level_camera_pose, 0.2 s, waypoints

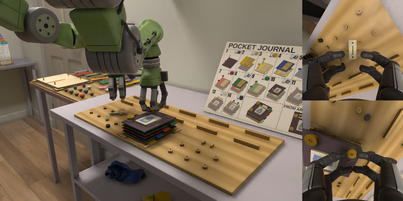R 8 315 803, 7 100 -3, 40 0 92, 18, tips 19 -18 131, 18 16 131, -18 8 127, -18 -7 127. L -133 318 928, 4 98 -20, -3 20 98, 33, tips 19 25 131, 18 -25 131, -18 -24 131, -18 24 130. Base. Camera 1183, -1 33 94, 100 2 0
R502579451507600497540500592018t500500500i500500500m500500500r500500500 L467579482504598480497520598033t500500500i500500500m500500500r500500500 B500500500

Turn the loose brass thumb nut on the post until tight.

R501579449506600494571500571003t500506497i500488494m500497499r500502499
